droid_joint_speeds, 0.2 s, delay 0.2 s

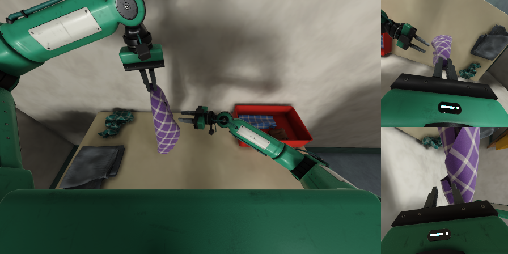R joints 35 33 -56 107 -92 28 138, 549 41 316, 26 94 -21, -97 26 0, 35. L joints 100 38 -79 111 107 -103 -93, 496 133 535, -6 -1 -100, -19 98 0, 10. Torso joints 836. Base. Head 0 54. Camera 129 0 816, 58 0 -82, 0 -100 0

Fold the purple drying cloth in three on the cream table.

[-0.13, -0.18, 0.09, 0.08, -1.05, -0.01, 0.92, 0.68, 0.00, 0.00, 0.00, 0.00, 0.00, 0.00, 0.00, 0.95, 0.000, 0.000, 0.000, 0.00, 0.00, 0.00]
